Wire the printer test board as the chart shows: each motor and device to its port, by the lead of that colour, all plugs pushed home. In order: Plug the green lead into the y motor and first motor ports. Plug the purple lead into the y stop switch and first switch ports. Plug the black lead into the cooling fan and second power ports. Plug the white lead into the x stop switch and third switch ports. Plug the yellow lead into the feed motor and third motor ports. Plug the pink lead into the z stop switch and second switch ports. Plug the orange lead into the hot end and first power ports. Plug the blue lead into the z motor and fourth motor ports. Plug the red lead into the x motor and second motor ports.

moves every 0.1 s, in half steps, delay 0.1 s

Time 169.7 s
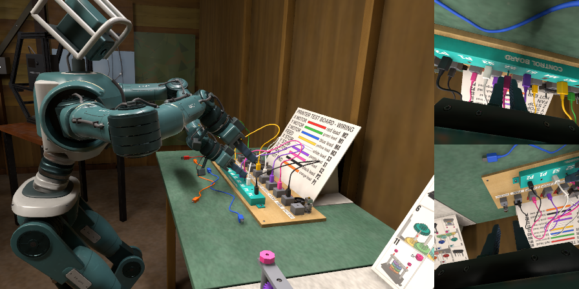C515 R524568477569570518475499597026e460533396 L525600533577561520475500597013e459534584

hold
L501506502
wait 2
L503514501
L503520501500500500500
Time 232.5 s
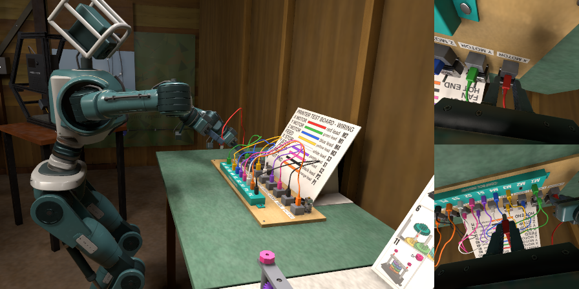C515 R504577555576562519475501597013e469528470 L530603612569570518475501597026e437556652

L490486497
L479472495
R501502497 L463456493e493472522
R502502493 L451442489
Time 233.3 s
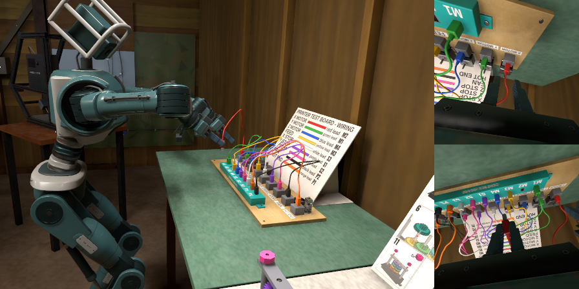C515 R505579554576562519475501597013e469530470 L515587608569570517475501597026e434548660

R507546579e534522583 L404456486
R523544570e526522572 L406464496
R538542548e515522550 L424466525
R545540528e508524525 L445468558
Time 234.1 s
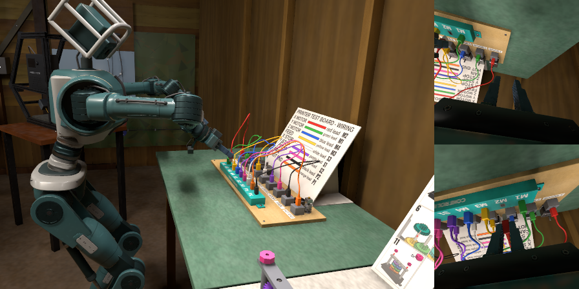C515 R515595572576562519475500597013e476538489 L487571618569570517475501597026e419539676

R500502500 L509494501
hold
hold
hold
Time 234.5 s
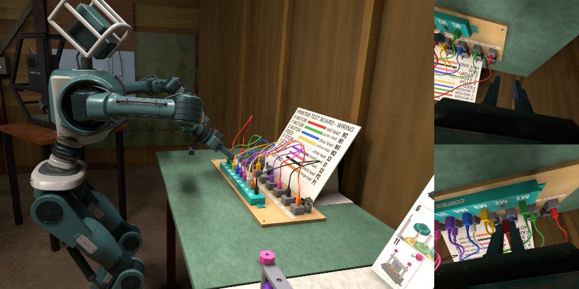C515 R515596572576562520474500597013e476539489 L489569620569570517476501597026e417539677

hold
L500500500
hold
R501500502
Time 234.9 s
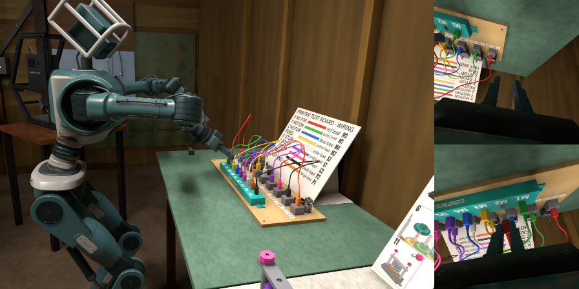C515 R515596572576562520474500597013e476539489 L489569620569570517475501597026e417539677

hold
hold
hold
hold
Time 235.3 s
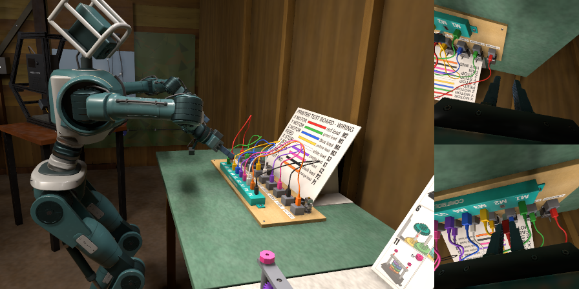C515 R515596572576562520474500597013e476539489 L489569620569570517475501597026e417539677

hold
R500506500502500499500
R499514498502502499500
R499520498502502499500
R499520498
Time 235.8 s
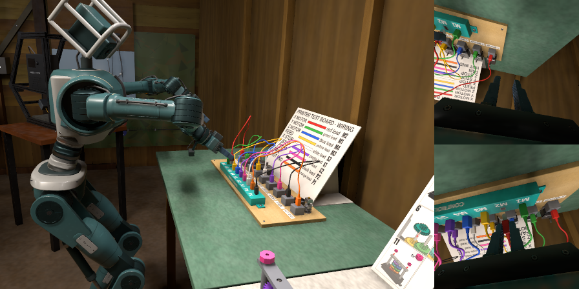C515 R515597572577561520475500597013e476540489 L489569620569570517475501597026e417539677

R499518498
R502516499
R500512500
R500510500
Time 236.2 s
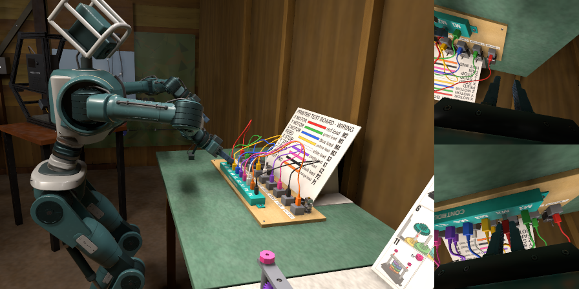C515 R515601572577561520475499597013e476542490 L489569620569570517475501597026e417539677

R498508501501500502500
hold
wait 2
R500514500500500500500
R503522501
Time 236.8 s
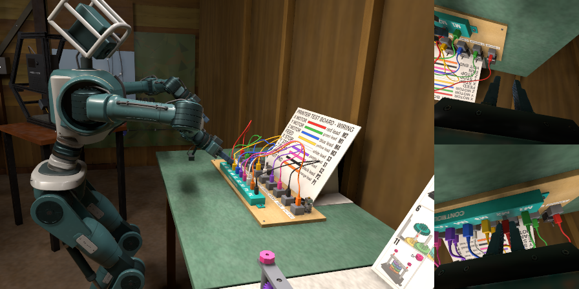C515 R515601572577561520476499597013e476543490 L489569620569570517475501597026e417539677

R503524501
R504524500500500504500
R505524502499500509500
R505520502497500510500
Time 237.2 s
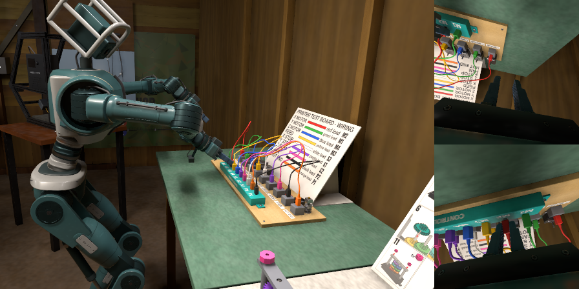C515 R515603572578560520476499597013e476545490 L488569620569570517475501597026e417539677

R505516502497498510500
R504516500499498509500e501494502
R502508499501500502500
R497502499502500495500
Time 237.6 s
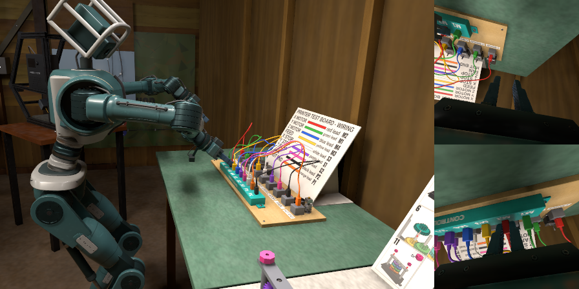C515 R515604572575563520475499597013e476544490 L488569620569570517475501597026e417539677

R498500501
R498500501
hold
R498500501500500500500
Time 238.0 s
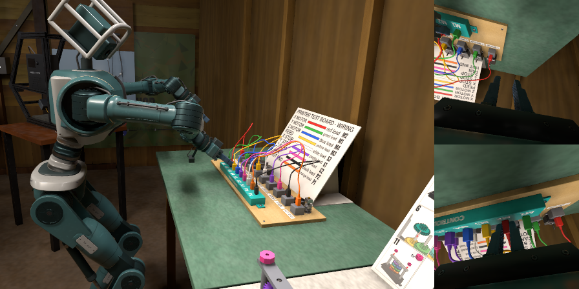C515 R515604572577561520476499597013e476544490 L489569620569570517475501597026e417539677

hold
R498500501500500500513 L500500500
hold
hold
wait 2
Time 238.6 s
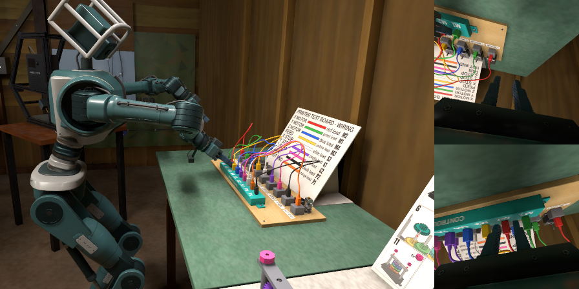C515 R515604572577561520476499597026e476544490 L489569620569570517475501597026e417539677

R499496498
R495492498
R481478495
R467462491500500500534
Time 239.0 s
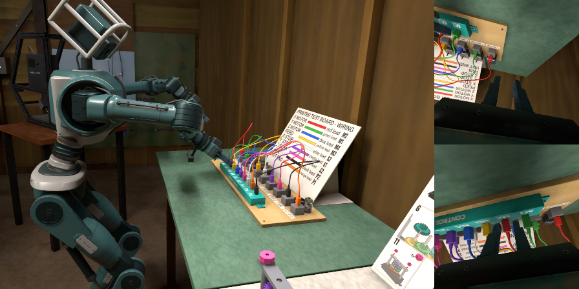C515 R514602572577561520476499597026e476544490 L489569620569570517475501597026e417539677

R453438490e497464486 Le501500502
R443420490e497454486
R436412495e497450497
R435414499e497450503
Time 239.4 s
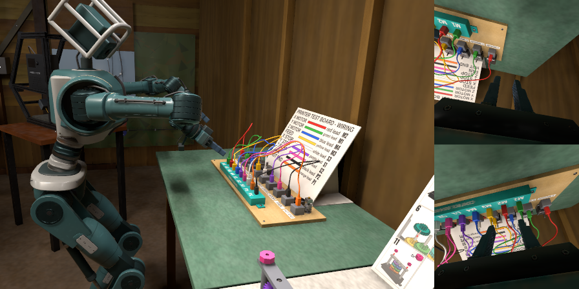C515 R503589569577561520475499597051e476537487 L489569620569570517475501597026e417539677

R445430502
R458456503
R478480504
hold
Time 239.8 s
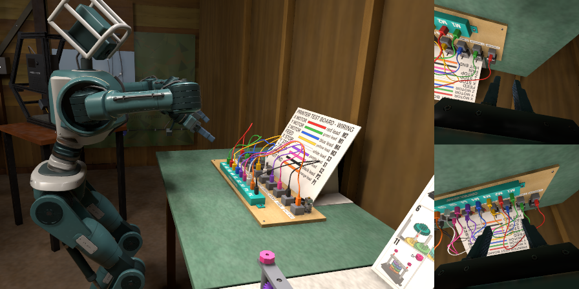C515 R493576570577561520475499597060e475529488 L489569620569570517475501597026e417539677

R500500500
hold
hold
hold
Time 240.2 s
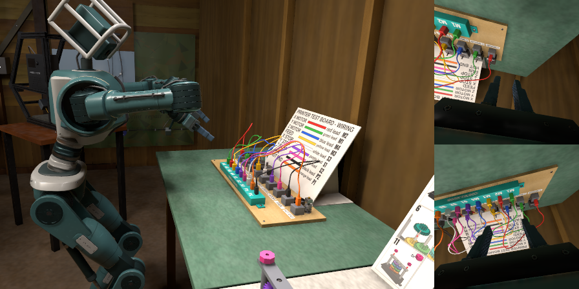C515 R493576570577561520475499597060e475529489 L489569620569570517475501597026e417539677

hold
hold
hold
hold
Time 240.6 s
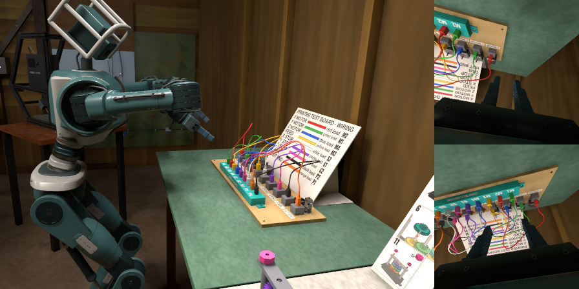C515 R493576570577561520475499597060e475529489 L489569620569570517475501597026e417539677

done
